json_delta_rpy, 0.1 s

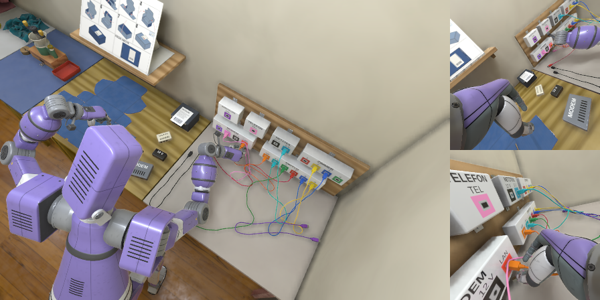R 662 -385 89, 75 -23 -62, -30 -95 0, 12, tips 15 28 124, 15 66 125, 7 44 75, -10 40 66. L 459 219 263, 0 -1 -100, -82 57 0, 15, tips 15 -25 124, 15 -68 125, 6 -43 75, -10 -40 67. Base. Camera -61 -382 1251, 51 5 -86, 27 -96 10

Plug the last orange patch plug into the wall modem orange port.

{"right": {"position": {"x": -0.3, "y": 0.7, "z": 0.5}, "grip": 0.09, "thumb": {"thumb_x": 0.0, "thumb_y": 2.1, "thumb_z": 0.0}, "index": {"index_x": 0.1, "index_y": -1.8, "index_z": 0.0}}}
